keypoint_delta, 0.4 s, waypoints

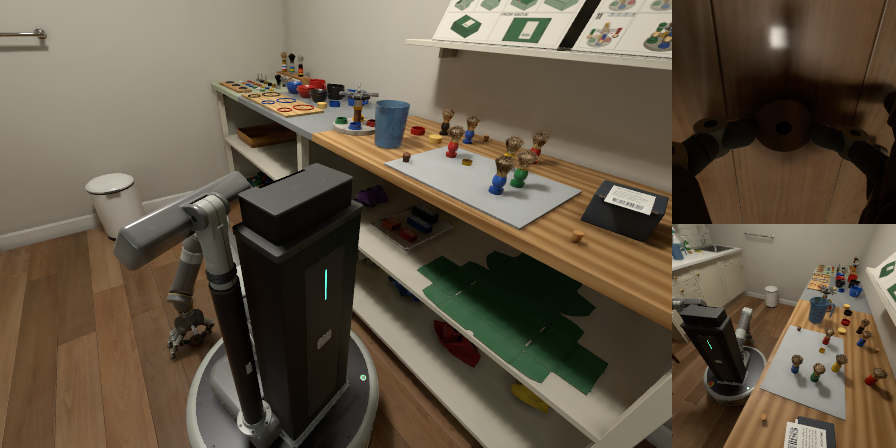R -582 1197 862, 0 100 0, -82 0 -57, 48, tips 0 -37 159, 30 101 173, 0 34 161, -30 101 173. Base. Camera 1226, 2 55 84, 100 -3 0

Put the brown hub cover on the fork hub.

R500492500488500492512500509t500503499i500499500m500496498r500499500 B500500500
